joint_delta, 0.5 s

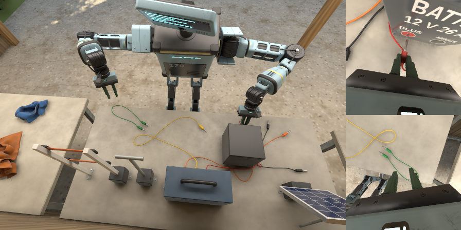R joints 64 92 -18 130 99 -86 16, 386 -383 231, 32 14 -94, 42 -91 0, 31. L joints 132 86 -124 132 63 -62 52, 415 379 52, 38 -2 -92, -3 -100 1, 14. Torso joints 425. Base. Camera 930 19 997, -50 -7 -86, -9 100 -2

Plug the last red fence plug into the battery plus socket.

R500500500500500500500500 L496472507470515504490487 B500500500
